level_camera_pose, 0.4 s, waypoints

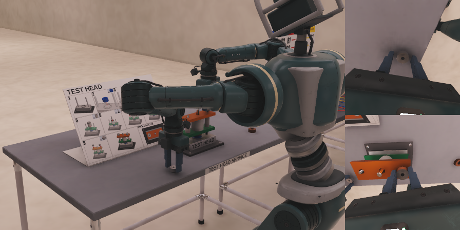R 144 468 1620, -1 100 0, 60 0 80, 28. L 6 606 1340, 0 100 0, 67 0 -74, 44. Base. Camera 628, 0 30 95, 100 0 0
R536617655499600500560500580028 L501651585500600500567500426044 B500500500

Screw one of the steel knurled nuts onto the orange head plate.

R536617655500600500600500496000 L501652585500600500567500426044
